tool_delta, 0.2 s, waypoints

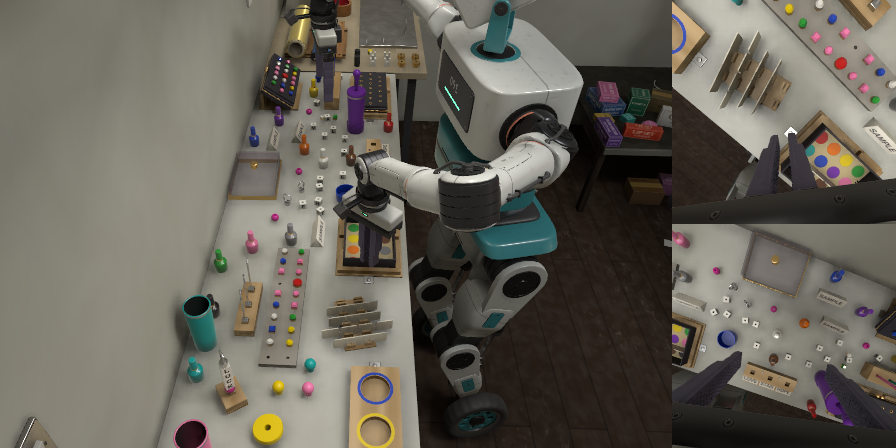R -33 768 1372, 0 100 0, -17 0 99, 128. L 74 925 871, 0 100 1, -75 0 66, 14. Base. Camera 1029, 0 69 73, 100 0 0

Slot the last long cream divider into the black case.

R500500500500500500500 L546475500501501526500
